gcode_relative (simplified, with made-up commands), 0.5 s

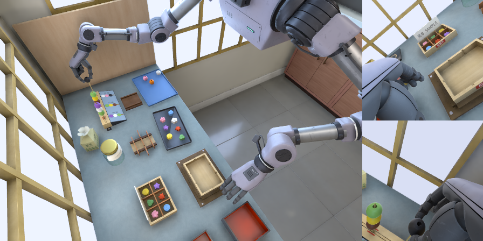R 673 -372 969, -2 23 -97, 100 9 0, 13, tips 14 25 124, 22 62 126, 5 44 63, -12 42 56, -28 40 51. L 307 399 907, 0 0 -100, -100 0 0, 96, tips 15 12 123, 26 -105 124, 5 -106 125, -16 -106 122, -40 -102 103. Base. Camera 598 536 1654, -26 -53 -81, -88 47 -2

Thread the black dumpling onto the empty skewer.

T1 G91 G1 X0.2 Y0.0 Z-60.7 A0.0 B0.0 C0.0 S0.0
T1 M100 (thumb) 1.3 -0.5 -0.2
T1 M100 (middle) 0.0 0.9 -1.0
T1 M100 (ring) -0.1 1.0 0.1
